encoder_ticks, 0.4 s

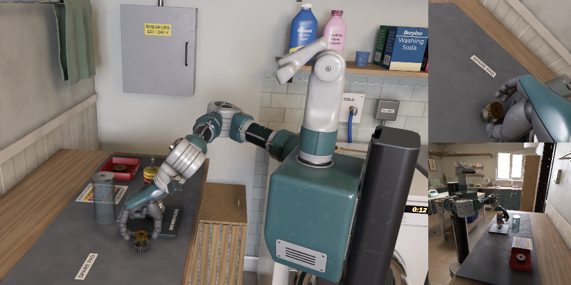R joints 98 16 -90 121 61 -80 80, 411 136 53, -1 1 -100, 88 48 0, 49, tips 15 14 124, 24 79 126, 6 78 125, -10 40 66, -21 39 59. Torso joints 592. Base. Camera -74 754 580, 41 -84 -34, -89 -45 5
3158,2235,1025,3430,2743,1141,2961,49,15,14,124,24,79,126,6,78,125,-10,40,66,-21,39,59,592,0,0,2048

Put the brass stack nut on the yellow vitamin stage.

3158,2235,1025,3430,2743,1141,2961,38,15,20,124,24,72,126,6,72,125,-10,40,67,-21,39,59,592,0,0,2048
